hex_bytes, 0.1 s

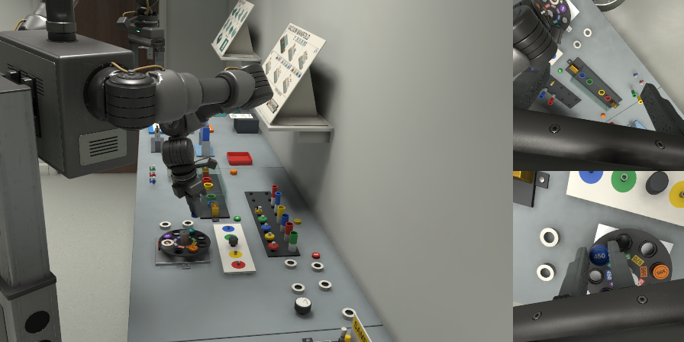R -131 698 1329, 23 95 19, 62 1 -78, 24. L -289 305 1410, 0 100 0, -71 0 71, 110. Base. Camera 808, 3 39 92, 100 -7 0

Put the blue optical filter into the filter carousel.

72A79883880F8197C5CF8800800800800800800000800800800
